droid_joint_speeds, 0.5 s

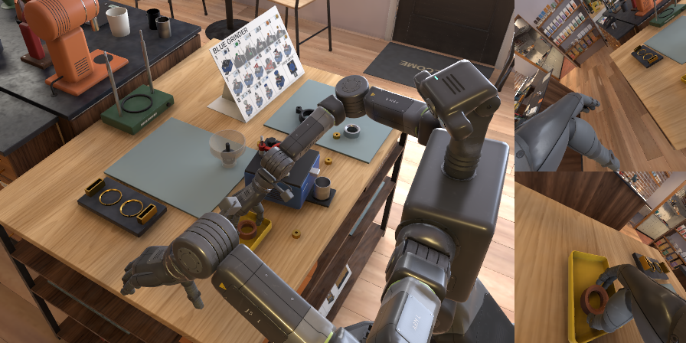R joints 86 24 -104 92 65 -40 30, 503 16 33, 0 0 -100, 64 76 0, 55, tips 15 12 124, 25 82 126, 6 82 125, -10 43 57, -22 41 52. L joints 11 109 18 94 107 -78 9, 399 487 408, 0 0 -100, -100 0 0, 96, tips 15 12 123, 21 -106 124, 4 -106 125, -13 -107 122, -28 -104 102. Torso joints 297. Base. Camera 27 858 1142, 34 -65 -68, -90 -44 -2

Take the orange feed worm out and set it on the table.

[0.14, 0.24, 0.12, 0.46, -0.29, -0.44, 0.73, 0.32, 0.000, -0.010, 0.000, -0.002, 0.010, 0.000, 0.000, 0.010, 0.000, 0.000, -0.003, 0.009, 0.001, -0.003, 0.007, 0.00, 0.00, 0.00, 0.00, 0.00, 0.00, 0.00, 0.00, 0.000, 0.000, 0.000, 0.000, 0.000, 0.000, 0.000, 0.000, 0.000, 0.000, 0.000, 0.000, 0.000, 0.000, 0.000, 0.000, 0.000, 0.000, 0.000]
